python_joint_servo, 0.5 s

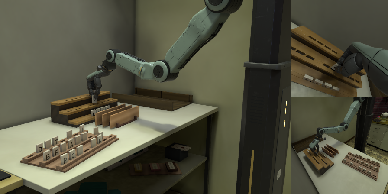R joints 5 37 67 3 -64 -4, 825 -33 120, 5 0 -100, 100 -1 5, 0, tips 20 44 149, 22 66 151, 8 53 78, -14 51 69. Torso joints 647. Base. Camera -456 1198 477, 59 -78 -20, -80 -60 1
arm.servo_j([0.084, 0.637, 1.177, 0.055, -1.122, -0.076])
arm.gripper.move(0.000)
arm.move_thumb(0.020, 0.044, 0.149)
arm.move_index(0.022, 0.066, 0.151)
arm.move_middle(0.008, 0.053, 0.078)
arm.move_ring(-0.014, 0.051, 0.069)
torso.move(0.647)
base.move(0.000, 0.000, 0.000)

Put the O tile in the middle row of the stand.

arm.servo_j([0.087, 0.637, 1.166, 0.051, -1.105, -0.074])
arm.gripper.move(0.001)
arm.move_thumb(0.021, 0.051, 0.147)
arm.move_index(0.023, 0.059, 0.148)
arm.move_middle(0.008, 0.053, 0.079)
